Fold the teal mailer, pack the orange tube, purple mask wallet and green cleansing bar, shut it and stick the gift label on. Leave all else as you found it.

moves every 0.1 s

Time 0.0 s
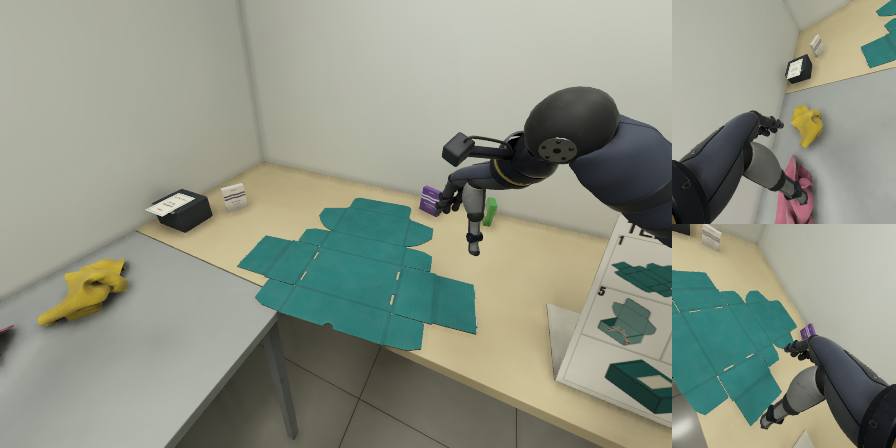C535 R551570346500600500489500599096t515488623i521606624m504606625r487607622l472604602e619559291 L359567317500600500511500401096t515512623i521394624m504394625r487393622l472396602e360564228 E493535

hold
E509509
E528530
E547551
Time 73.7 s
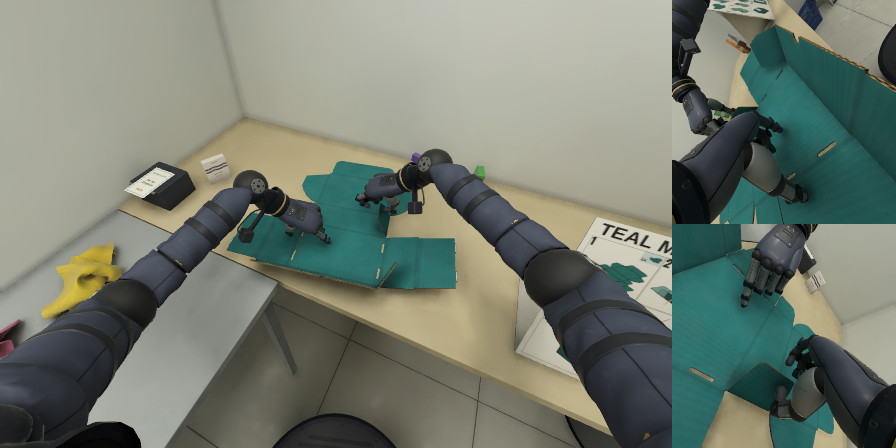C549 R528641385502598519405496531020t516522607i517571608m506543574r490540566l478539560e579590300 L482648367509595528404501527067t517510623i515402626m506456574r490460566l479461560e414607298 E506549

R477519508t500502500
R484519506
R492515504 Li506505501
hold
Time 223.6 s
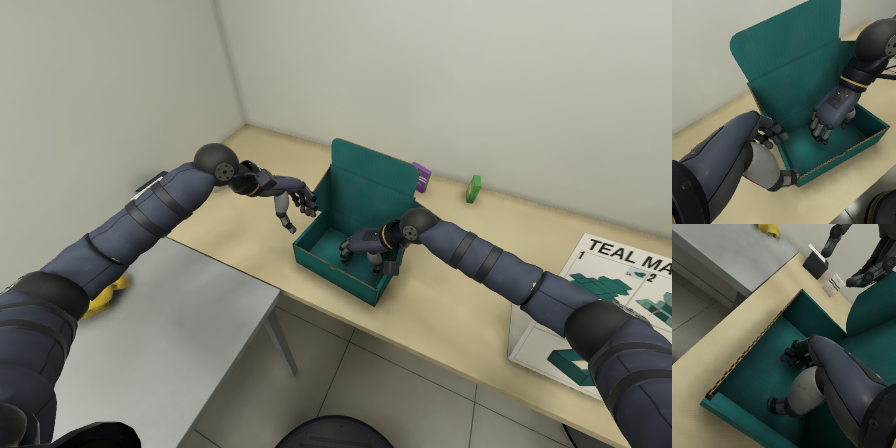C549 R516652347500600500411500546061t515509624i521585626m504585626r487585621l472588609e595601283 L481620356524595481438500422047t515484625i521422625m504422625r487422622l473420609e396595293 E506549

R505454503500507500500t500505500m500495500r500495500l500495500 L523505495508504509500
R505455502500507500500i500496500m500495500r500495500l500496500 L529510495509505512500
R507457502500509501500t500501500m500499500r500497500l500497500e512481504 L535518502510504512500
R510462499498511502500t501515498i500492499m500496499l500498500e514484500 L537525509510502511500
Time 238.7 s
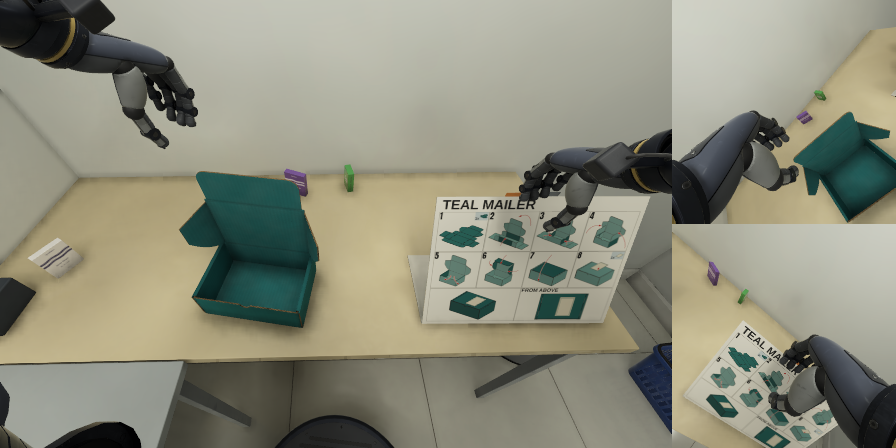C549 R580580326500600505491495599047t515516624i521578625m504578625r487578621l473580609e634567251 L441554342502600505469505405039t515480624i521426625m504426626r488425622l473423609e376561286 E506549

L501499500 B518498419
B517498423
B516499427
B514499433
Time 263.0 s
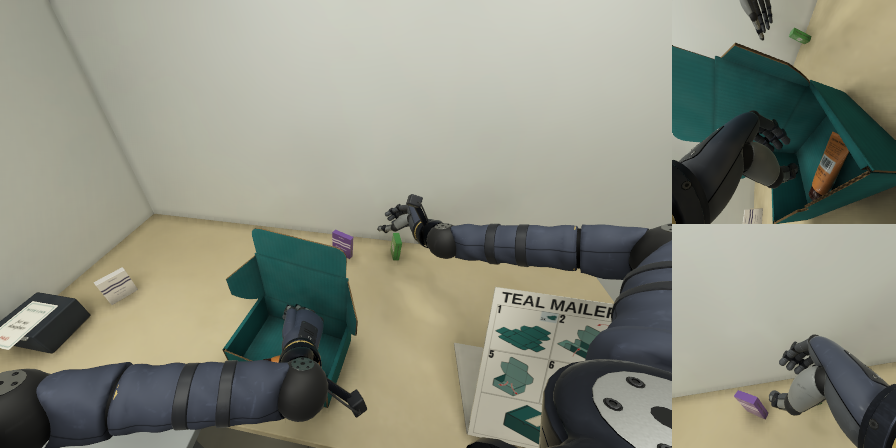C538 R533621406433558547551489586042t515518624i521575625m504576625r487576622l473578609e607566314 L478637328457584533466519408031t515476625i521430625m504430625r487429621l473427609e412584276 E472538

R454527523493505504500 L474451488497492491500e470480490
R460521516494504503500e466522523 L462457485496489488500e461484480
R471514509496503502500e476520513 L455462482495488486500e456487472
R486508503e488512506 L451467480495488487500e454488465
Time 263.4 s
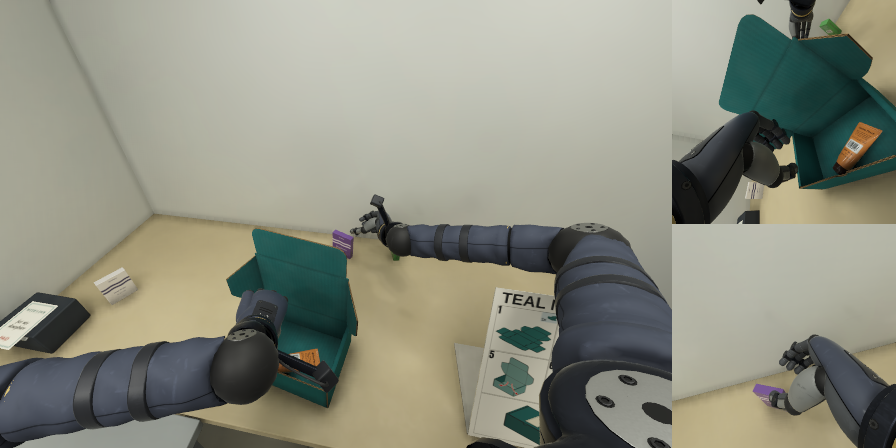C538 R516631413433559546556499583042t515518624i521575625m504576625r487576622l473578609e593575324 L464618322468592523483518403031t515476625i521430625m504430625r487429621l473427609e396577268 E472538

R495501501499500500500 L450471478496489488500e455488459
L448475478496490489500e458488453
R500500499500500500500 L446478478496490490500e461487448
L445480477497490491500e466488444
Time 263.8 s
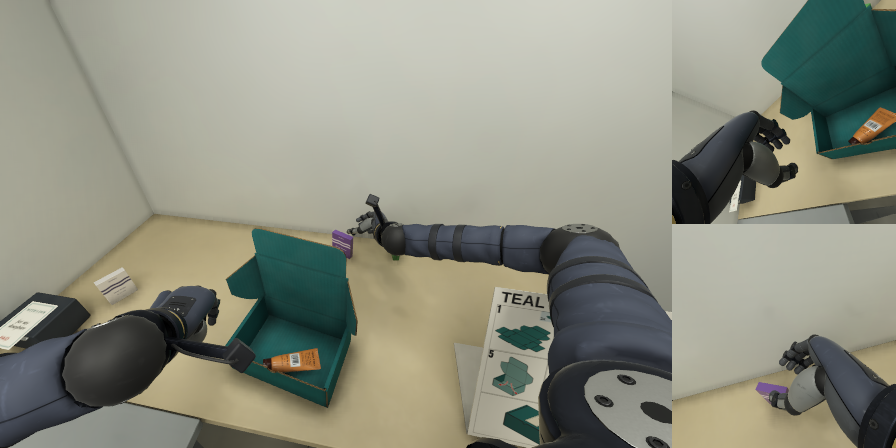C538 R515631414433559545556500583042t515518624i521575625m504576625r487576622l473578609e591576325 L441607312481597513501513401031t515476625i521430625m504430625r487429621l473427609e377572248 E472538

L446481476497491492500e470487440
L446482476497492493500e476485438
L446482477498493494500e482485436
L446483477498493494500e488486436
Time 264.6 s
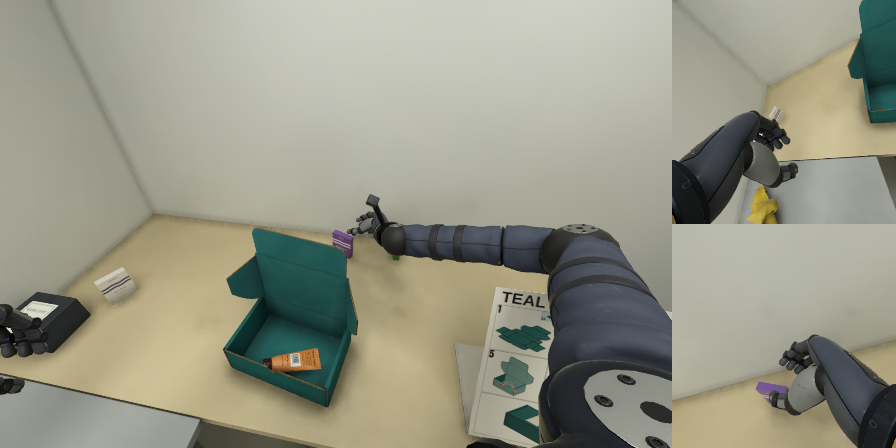C538 R515631414433559545556500583042t515518624i521575625m504576625r487576622l473578609e592576325 L396591292497600505524506403031t515476625i521430625m504430625r487429621l473427609e365561196 E472538

L472489487499497498500
L485495494
L495499499
hold
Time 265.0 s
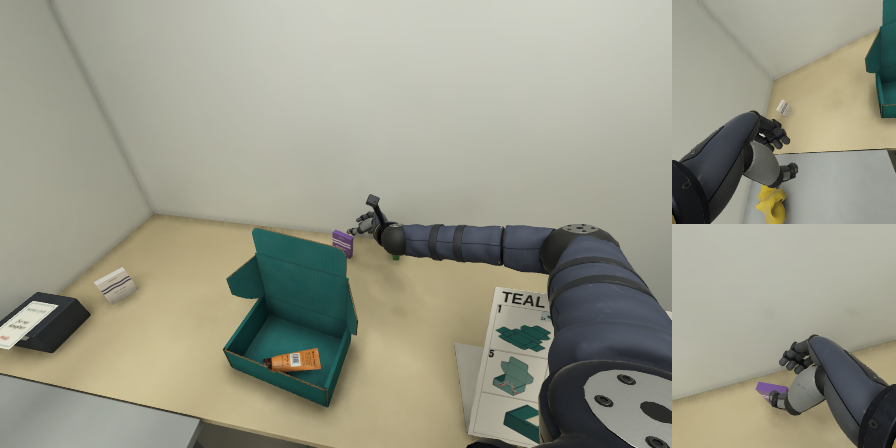C538 R515631414433559545556500583042t515518624i521575625m504576625r487576622l473578609e592576325 L388588289499600504527504404031t515476625i521430625m504430625r487429621l473427609e366559189 E472538

L501500500
hold
Re499495502
Re498489504
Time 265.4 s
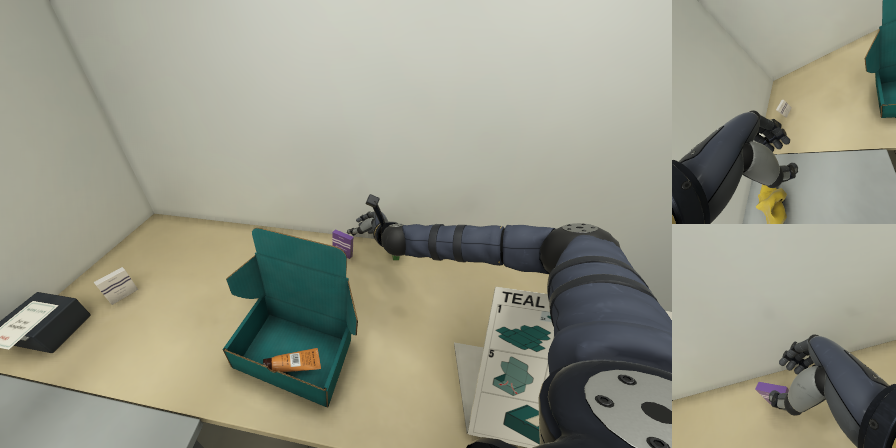C538 R515631414433559545556500583042t515518624i521575625m504576625r487576622l473578609e591575326 L388588288499600504527504404031t515476625i521430625m504430625r487429621l473427609e366559189 E472538

Re497487505
Re495487506
Re496487505
Re494487506
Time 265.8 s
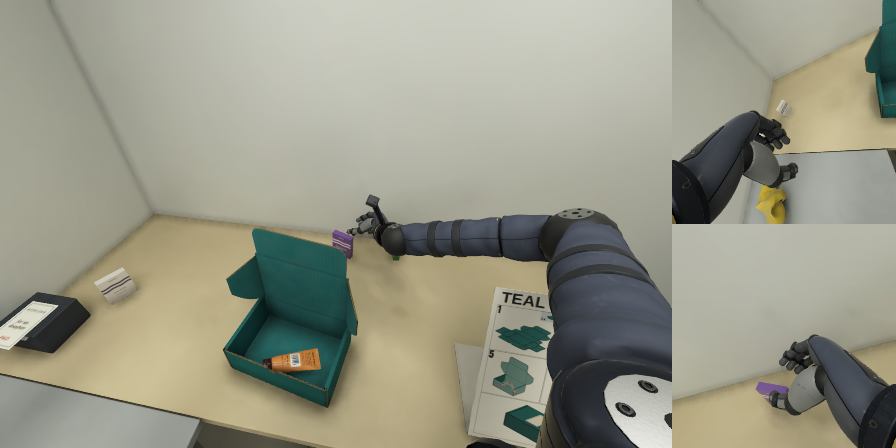C538 R515631414433559545556500583042t515518624i521575625m504576625r487576622l473578609e590569328 L388588289499600504527504404031t515476625i521430625m504430625r487429621l473427609e366559189 E472538

hold
hold
hold
hold
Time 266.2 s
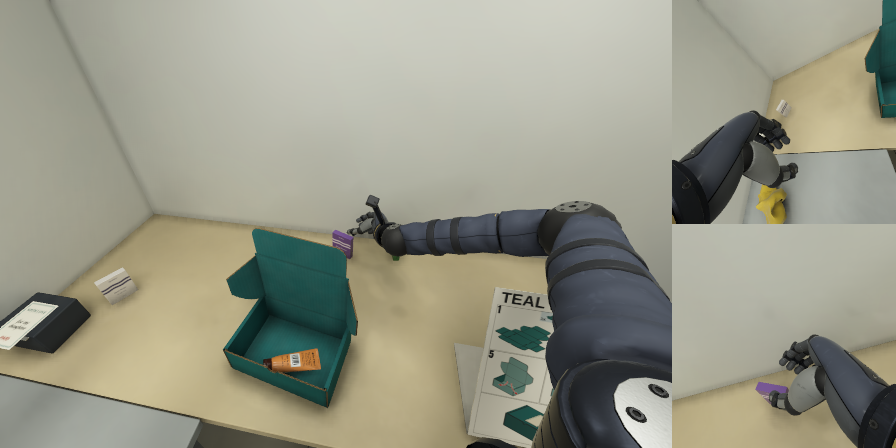C538 R515632414433559545556500583042t515518624i521575625m504576625r487576622l473578609e589568329 L388589288499600504527504404031t515476625i521430625m504430625r487429621l473427609e366559189 E472538

R498508501
R496516503
R493525504e489524502
R492529505500501500500e488530500
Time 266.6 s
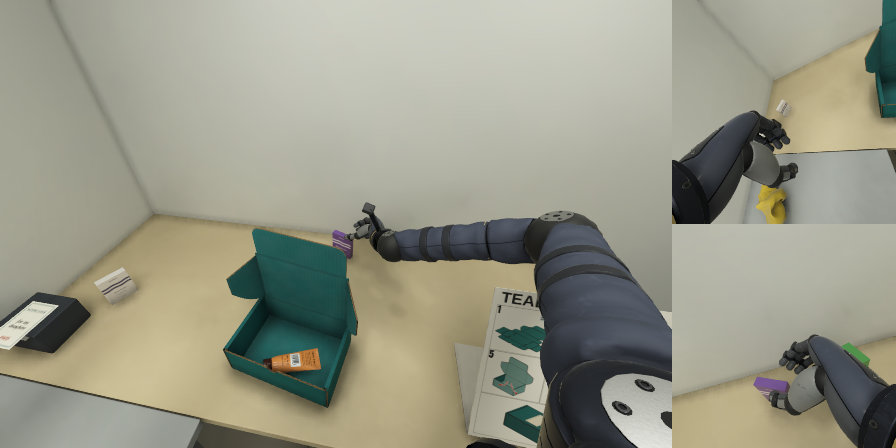C538 R513639415433559545556500583042t515518624i521575625m504576625r487576622l473578609e586572330 L388589288499600504527504404031t515476625i521430625m504430625r487429621l473427609e366559189 E472538

R492529505e486529500
R491524506500501501500t500504500i500496500m500496500r500496500l500497500e485524500
R491519506i500498500m500499500l500496500e486521500
R491513506t501508499i500496500m500499500e488518499
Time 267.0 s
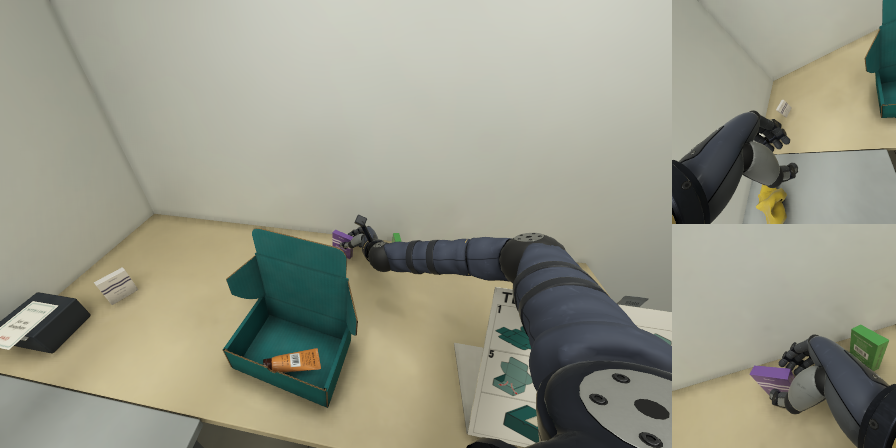C538 R509649418433559546557501582037t515521624i521573625m504574625r488572622l472575609e580583329 L388588288499600504527504404031t515476625i521430625m504430625r487429621l473427609e366559189 E472538

R495507504t500501500i500499500
Rt500504500i500497500m500498500
Rt499498500i500499500m500497500
Rt500502500i500498500m500499500r500495500l500495500
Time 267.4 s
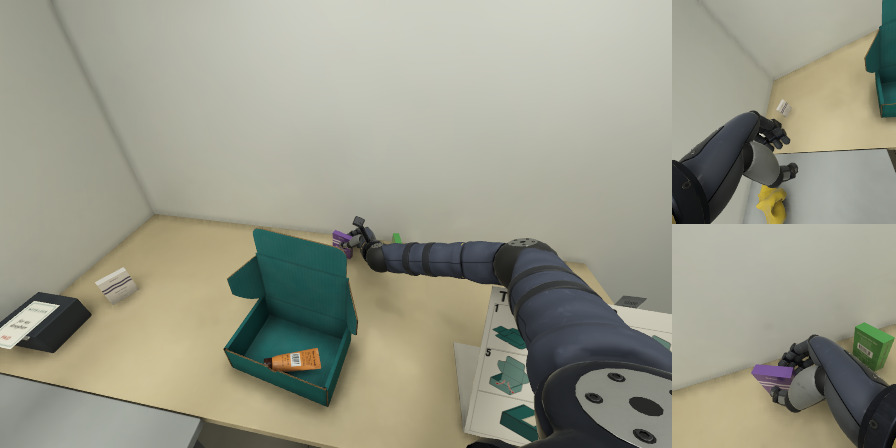C538 R508650419433558546557500582032t515524624i521571625m504572625r488572621l472574609e578586330 L388589289499600505527505404031t515476625i521430625m504430625r487429621l473427609e366559190 E472538

Rt500502500i500497500m500497500r500497500l500497500
Rt500503500i500495500m500495500r500495500l500496500
Rt500503500i500495500r500495500l500495500
Rt500503500i500495500m500495500
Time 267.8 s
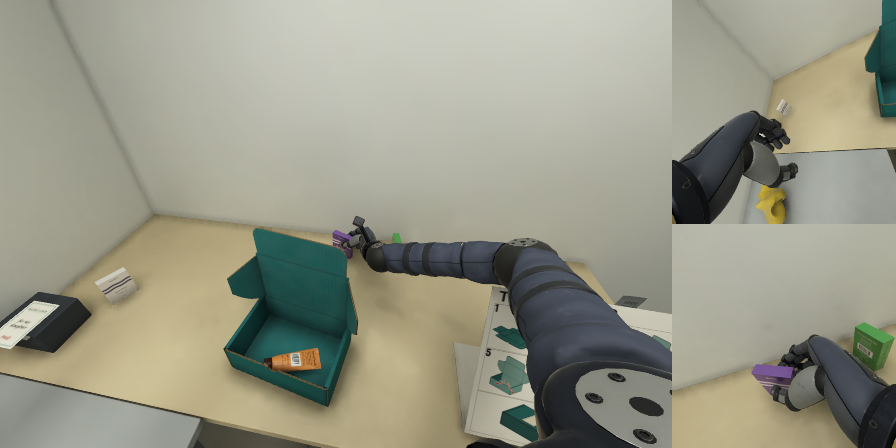C538 R508650419433558546557500582024t515527624i521565625m504567625r488565622l472568610e579586330 L388589289499600504527505404031t515476625i521430625m504430625r487429621l473427609e366559190 E472538

R500503501t500503500i500495500m500495500r500495500l500494500
Rt500503500i500495500m500495500r500495500l500494500
Rt500503500i500495500m500495500r500495500l500494500
Rt500504500i500495500m500495500r500495500l500494500
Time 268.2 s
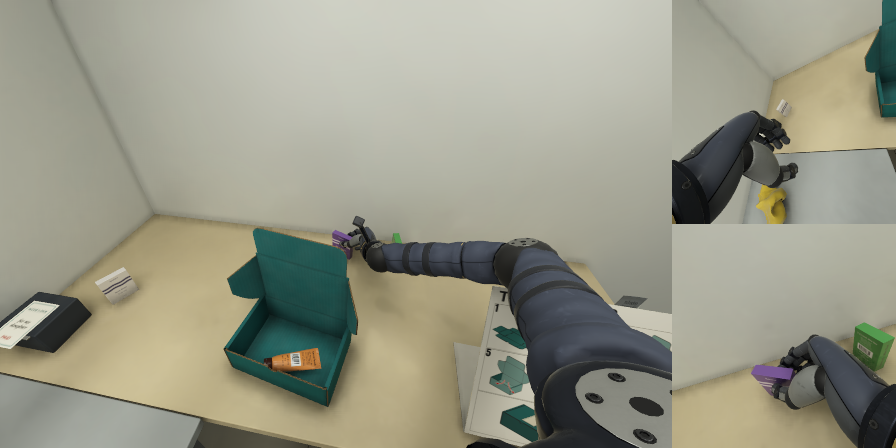C538 R508650419433558546557500582016t515529624i521560626m504561625r487560622l472561610e579586330 L388589289499600504527505404031t515476625i521430625m504430625r487429621l473427609e366559190 E472538

Rt500499500i500499500m500495500r500495500l500494500
Rm500495500r500500499l500494500
Rt500503499i500498499m500500499r500499500l500497500
Rt500509498i500495499
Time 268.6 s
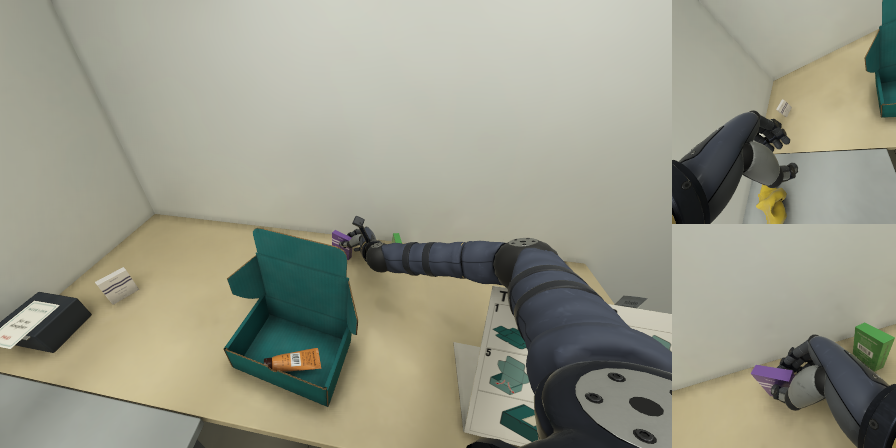C538 R508650419433558546557500582016t516528624i521559625m504559625r487558622l472555610e579586330 L388589289499600504527505404031t515476625i521430625m504430625r487429621l473427609e366559190 E472538

Rt500514497i500493498m500500499r500499500
Rt500514497i500493498m500498500r500498499
Rr500497499
Rt500512497i500492498m500497499
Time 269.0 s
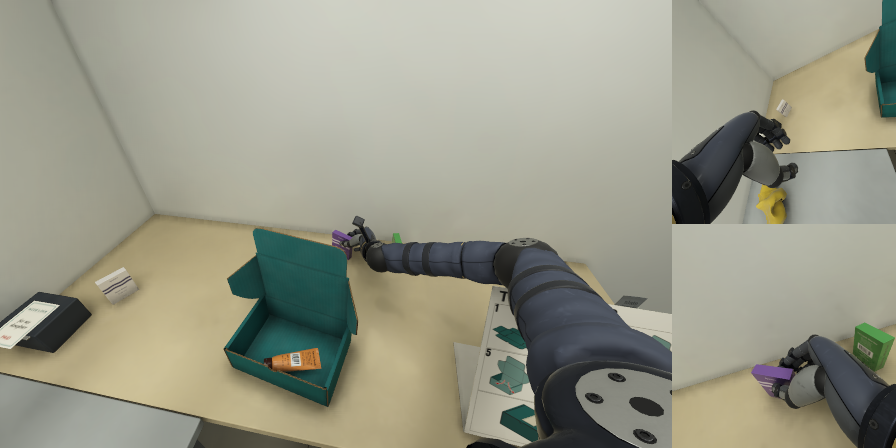C538 R508650419433558546557500582013t516531624i521559626m504559625r487558622l472555610e579586330 L388589289499600504527505404031t515476625i521430625m504430625r487429621l473427609e366559190 E472538

hold
hold
R500495501
R500484501e509497497
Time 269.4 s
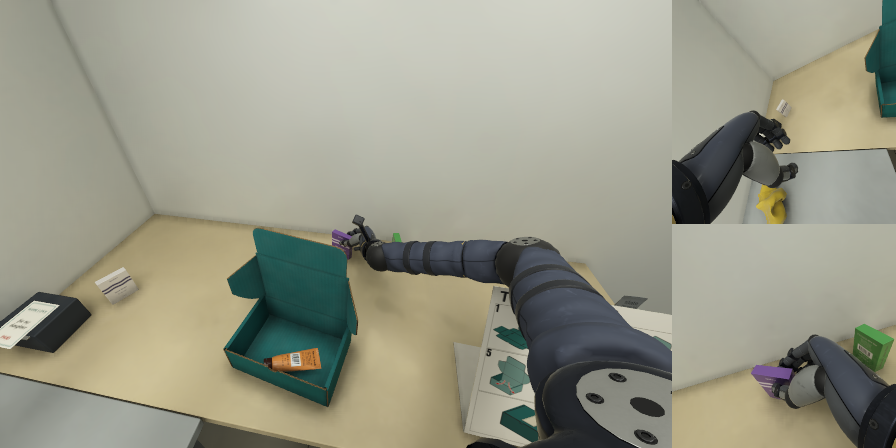C538 R508649419433558546557500582013t516530625i521559626m504559625r487558622l472555610e579586330 L388589289499600504527505404031t515476625i521430625m504430625r487429621l473427609e366559190 E472538

R501471501e514495495
R503461499499500499500e515489497
R506451494497499496500e519473499
R509449486493498493500
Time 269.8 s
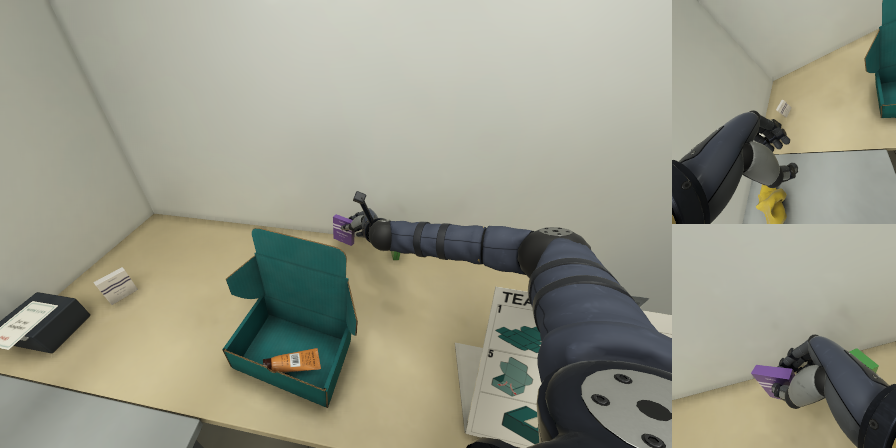C538 R510630417436563544557501582013t516530625i521559626m504559625r487558622l472555610e585579328 L388588288499600504527504404031t515476625i521430625m504430625r487429621l473427609e366559189 E472538

R515455475487496488500
R519462464483494484500
R519466456483494484500
R517469452485494484500
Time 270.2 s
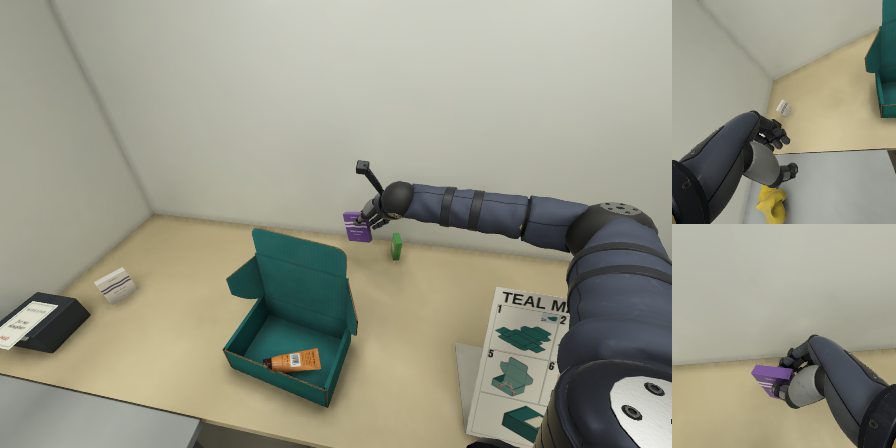C538 R518615400449583523552508585013t516530625i521559626m504559625r487558622l472555610e596565324 L388588288499600504527504404031t515476625i521430625m504430625r487429621l473427609e366559189 E472538

R514470450487494485500
R511471449487494486500
R508472449488494486500e508485495
R506474448489494487500e504487498
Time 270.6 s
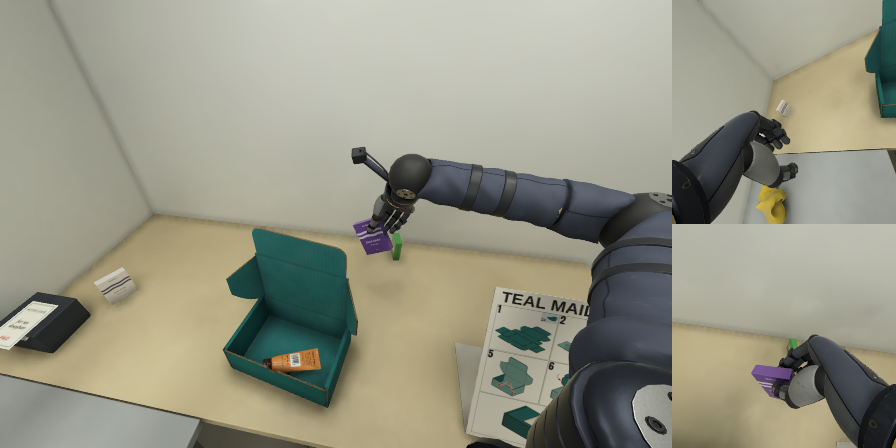C538 R523603377466594504547513588013t516530625i521559626m504559625r487558622l472555610e601559320 L388588288499600504527504404031t515476625i521430625m504430625r487429621l473427609e366559189 E472538

R504476446490495487500i499491497r501497499e501488498
R503477445491495487500e497488502
R499479445492495486500e492486507
R495481444492494486500
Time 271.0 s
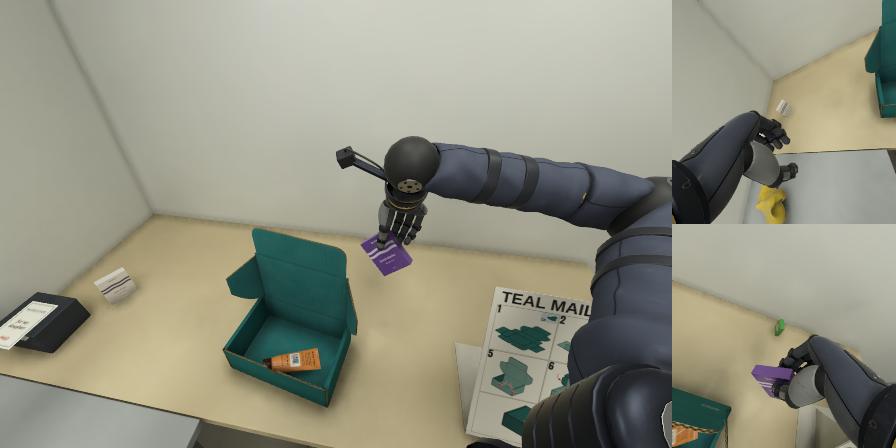C538 R524593353485598490543515589013t516530625i521559626m504559625r488557622l472555610e600553321 L388588288499600504527504404031t515476625i521430625m504430625r487429621l473427609e366559189 E472538

R490483443492494486500
R485486444492494485500e465472521
R478492445493494484500e451455522
R470498448494495483500e434446521
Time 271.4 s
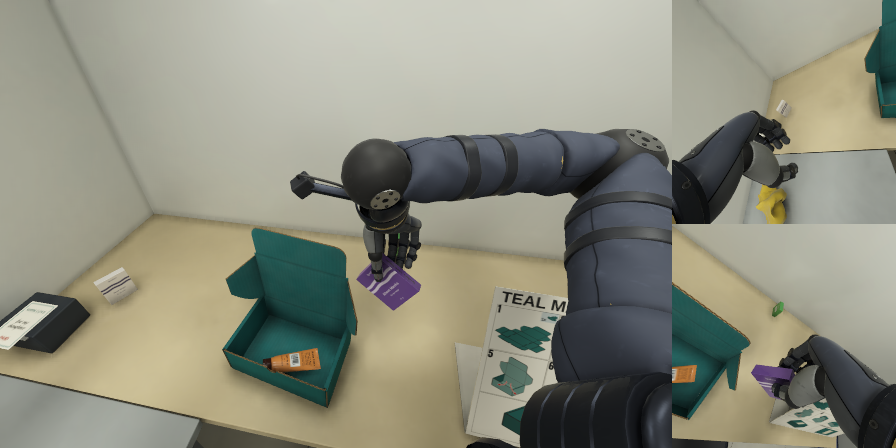C538 R517589329508598480538516591013t516530625i521559626m504559625r488557622l472555610e586542329 L388588288499600504527504404031t515476625i521430625m504430625r487429621l473427609e366559189 E472538

R460507458495496482500e415450518
R451516470496496482500e404468514
R447525484497496483500e405492510
R446531497498497486500
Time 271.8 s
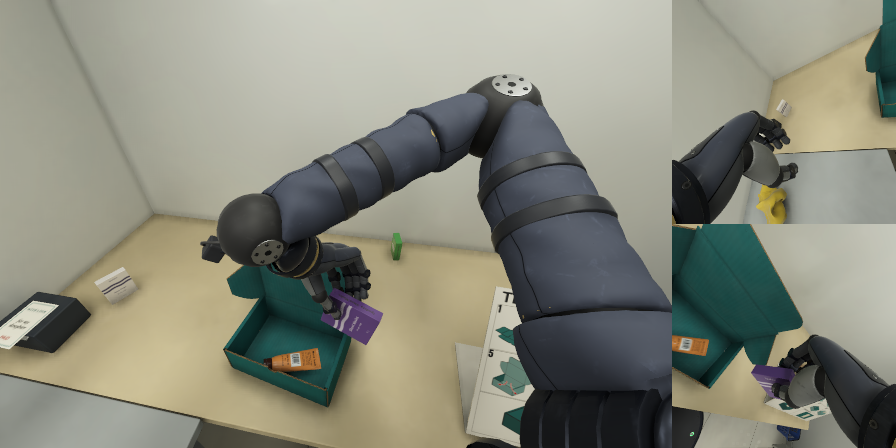C538 R498596318535591476536511593013t516530625i521559626m504559625r488557622l472555610e548528336 L388589289499600504527504404031t515476625i521430625m504430625r487429621l473427609e366559190 E472538

R449534508500498489500
R452535515501498491500
R454535521501499492500
R455535525501499493500
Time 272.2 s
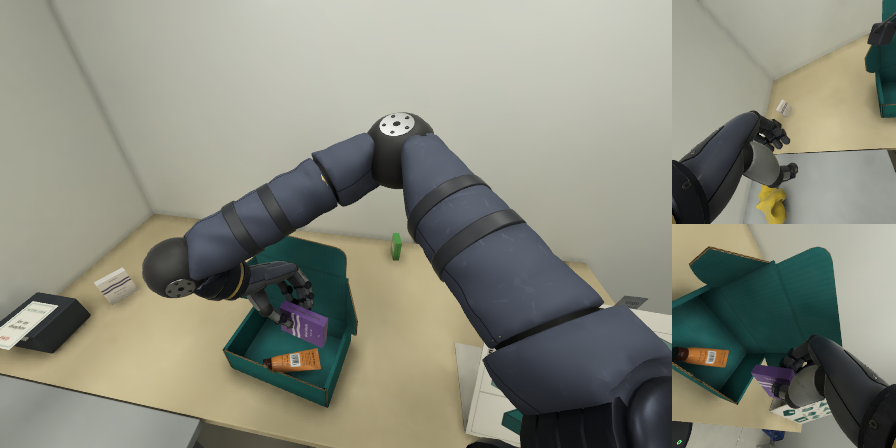C538 R478611325548585477535505593013t516530625i521559626m504559625r488557622l472555610e520538335 L388589288499600504527504404031t515476625i521430625m504430625r487429621l473427609e366559189 E472538

R458534528502500494500
R462532528503500495500
R470525524502499497500
R480518517502499498500m500499500e482525491
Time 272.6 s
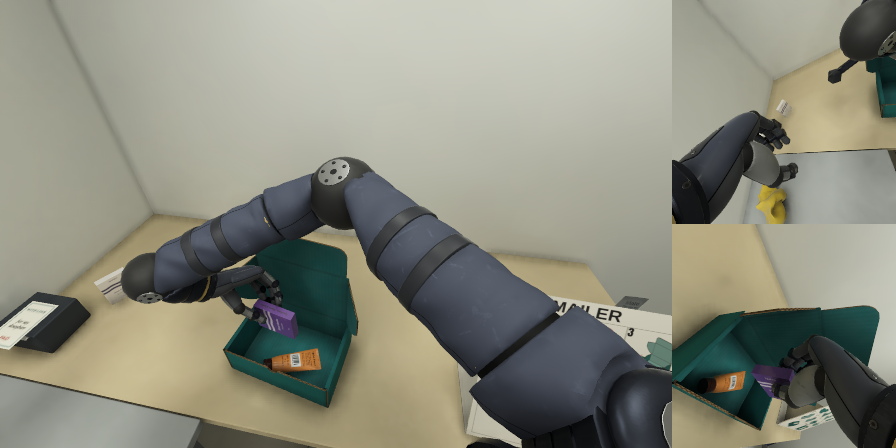C538 R464622334554581478535502594013t516530625i521559626m504559625r488557622l472555610e503550328 L388589288499600504527504404031t515476625i521430625m504430625r487429621l473427609e366559189 E472538

R491509510
R498503504
hold
hold
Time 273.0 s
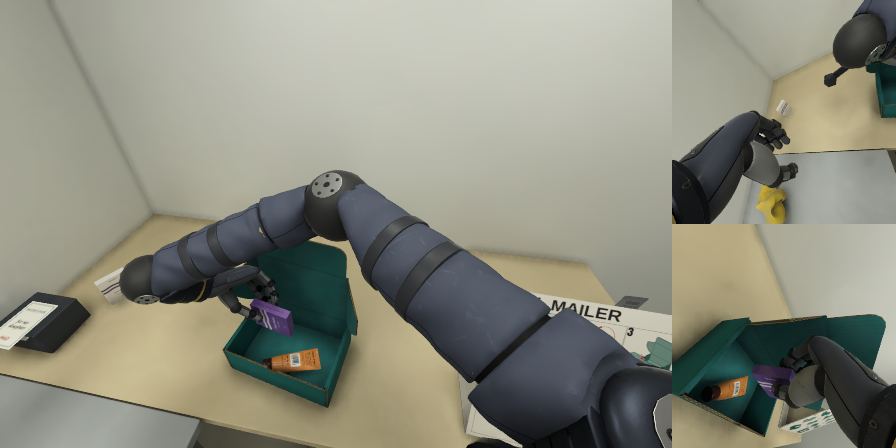C538 R461624337555581480535500594013t516530625i521559626m504559625r488557622l472555610e500554327 L388588288499600504527504404031t515476625i521430625m504430625r487429621l473427609e366559189 E472538

R501510504e502512502
R503521508e504523503 Le500501499
R505532510e504531502
R505537511e505534500
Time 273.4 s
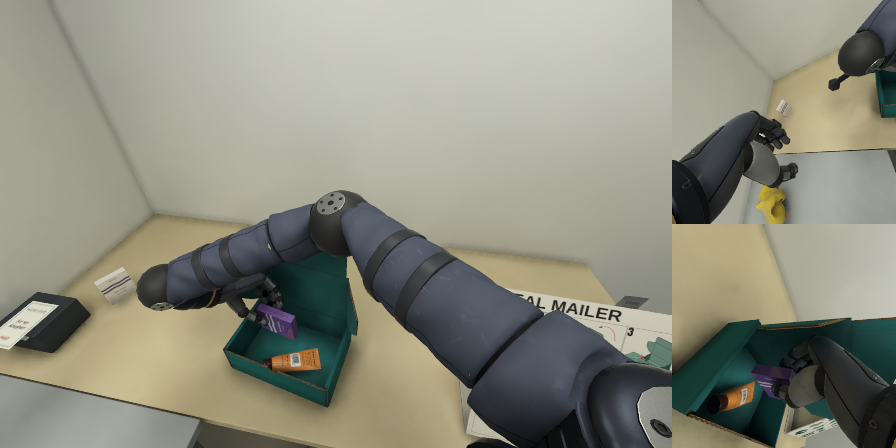C538 R463635340555581480535500594013t516530625i521559626m504559625r488557622l472555610e502562328 L388588288499600504527504404031t515476625i521430625m504430625r487429621l473427609e366559189 E472538

R504538509e502536497
R502535506e503534495
R501529503e502530494
R501523501e502524494
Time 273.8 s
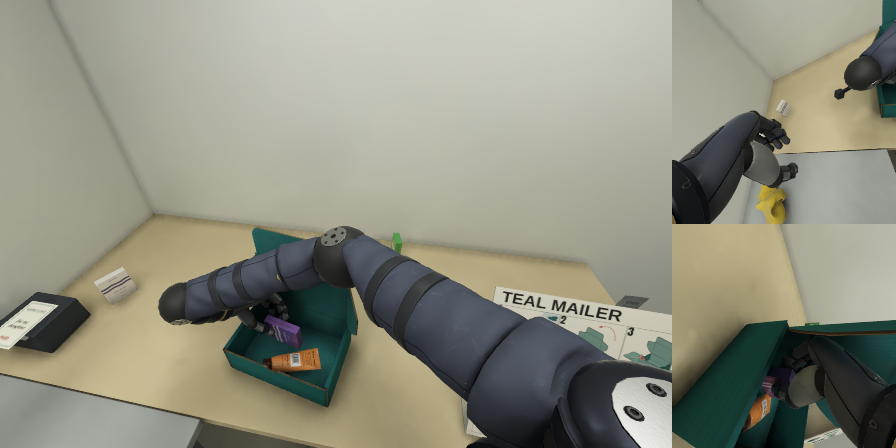C538 R464647342555581480535500594013t516530625i521559626m504559625r488557622l472555610e503577326 L388588288499600504527504404031t515476625i521430625m504430625r487429621l473427609e366559189 E472538

R501516501e501517495
R501512500e500513496
R500506500
hold
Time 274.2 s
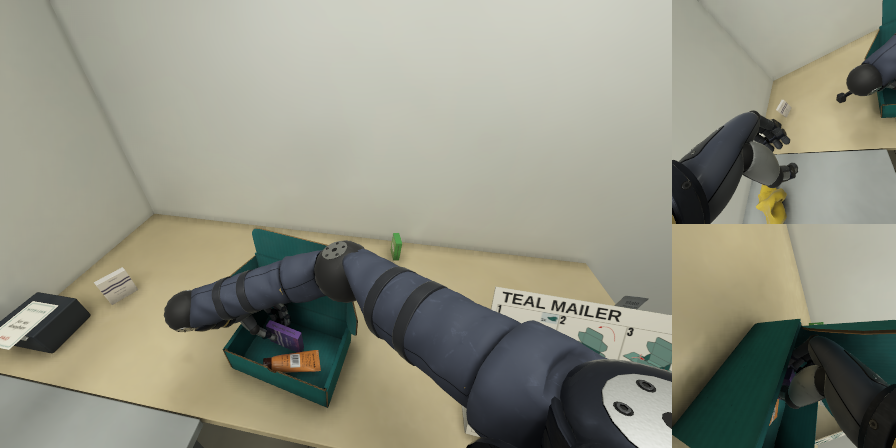C538 R464653343555581480535500594013t516530625i521559626m504559625r488557622l472555610e503583324 L388589288499600504527504404031t515476625i521430625m504430625r487429621l473427609e366559189 E472538

R500500500
hold
Rt500509497i500493497r500498499
R500500500t500503499i500498499m500499500r500499500
Rt500499500i500501500m500501500r500501500l500501500
Rt500498500i500502500m500503500r500503500l500503500
Rt500497500i500504500m500504500r500504500l500504500
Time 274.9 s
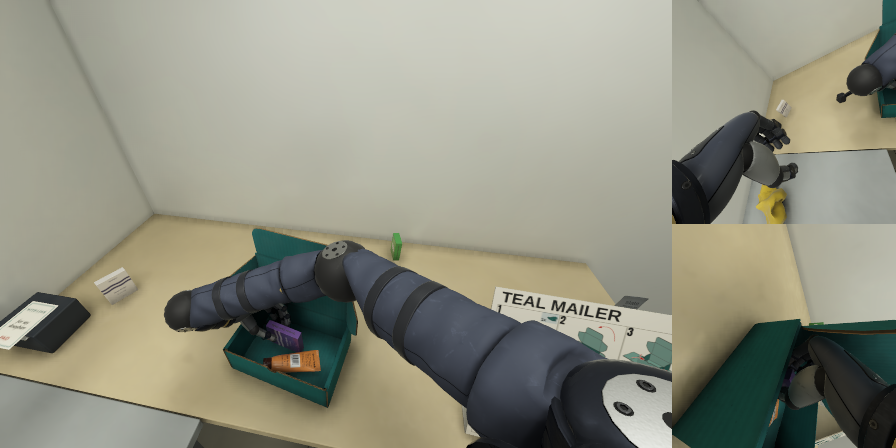C538 R464653343555581480535500594017t516528625i521561626m504561625r488559622l472557610e503583324 L388589288499600504527504404031t515476625i521430625m504430625r487429621l473427609e366559189 E472538

Rt500496500i500504500m500505500r500505500l500505500
Rt500494500i500511500m500509500r500510500l499514500
Rt500497500i500508500r500509500
Rl500510500
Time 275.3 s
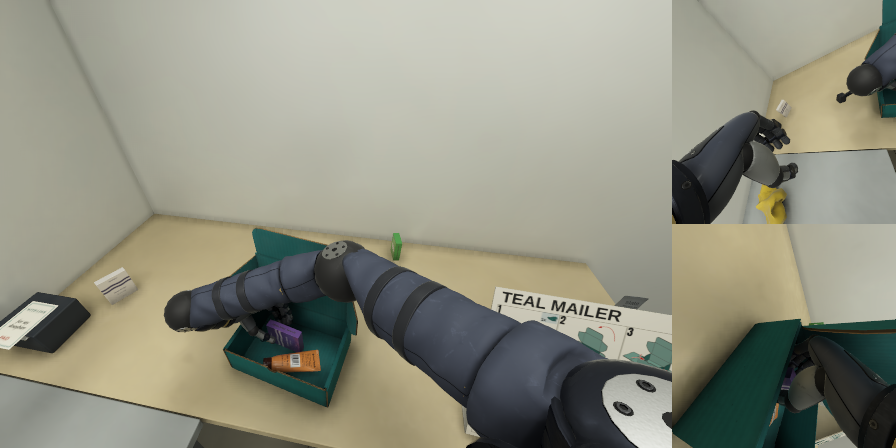C538 R464653342555581480535500594031t515523625i521570626m504569625r488569622l471570610e503583324 L388589288499600504527504404031t515476625i521430625m504430625r487429621l473427609e366559189 E472538

Rl501504499
hold
Ri500499500
hold
Rm501501500
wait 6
Rm499501500
hold
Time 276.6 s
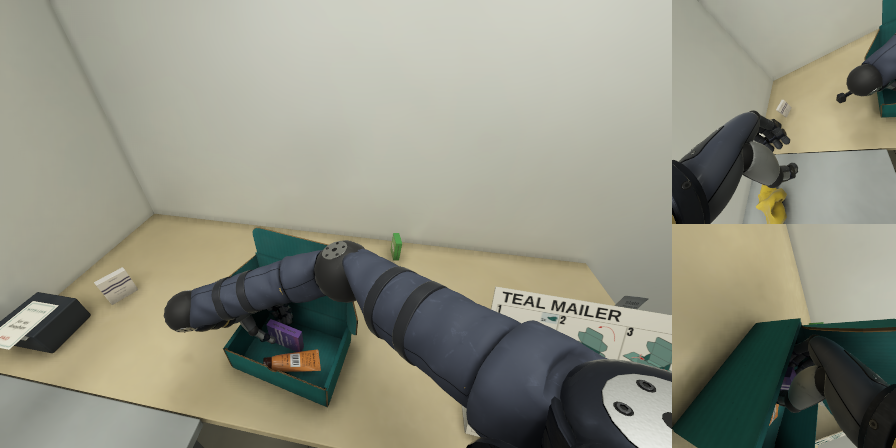C538 R464653342555581480535500594031t515523625i521570626m504570625r487570622l472572609e503583324 L388589289499600504527504404031t515476625i521430625m504430625r487429621l473427609e366559189 E472538

R500498500
R500490500
R500480500e502484507
R500471499m500499500e501472509
